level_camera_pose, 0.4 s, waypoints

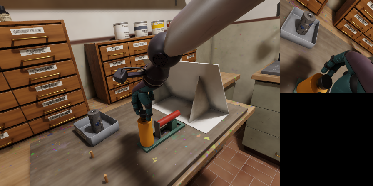R -15 245 405, 1 100 -1, -48 1 88, 39, tips 15 20 124, 24 74 126, 6 74 125, -10 40 66, -22 39 59. Base. Camera 1266, -4 38 92, 99 11 0
R496561351501600499452501588039t500500500i500500500m500500500r500500500l500500500 B500500500

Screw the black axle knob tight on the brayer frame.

R496561352500600500414500552039i500501500m500501500l500500499
